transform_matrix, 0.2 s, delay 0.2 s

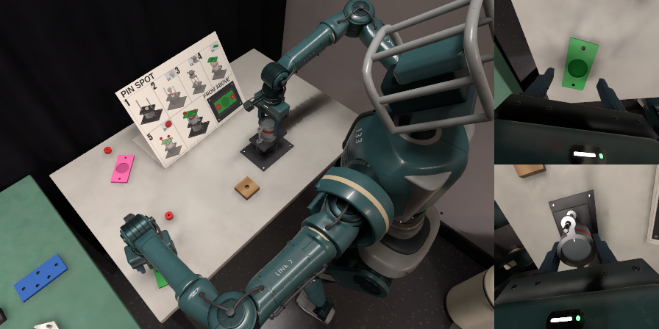R 420 1 926, 0 4 -100, 100 -10 0, 58. L 383 535 856, -1 0 -100, -41 -91 0, 82. Base. Camera 1 602 1767, 37 -43 -83, -76 -65 0
right matrix: 0.095 0.995 0.001 0.420 0.995 -0.095 0.043 0.001 0.043 -0.003 -0.999 0.926; gripper: 0.058
left matrix: 0.912 -0.409 -0.008 0.383 -0.409 -0.912 0.004 0.535 -0.009 0.000 -1.000 0.856; gripper: 0.082
base: 0.000 0.000 0.000

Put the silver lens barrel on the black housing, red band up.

right matrix: 0.095 0.995 0.002 0.419 0.994 -0.095 0.045 0.002 0.045 -0.002 -0.999 0.926; gripper: 0.080
left matrix: 0.909 -0.417 -0.007 0.384 -0.417 -0.909 0.004 0.533 -0.008 0.000 -1.000 0.844
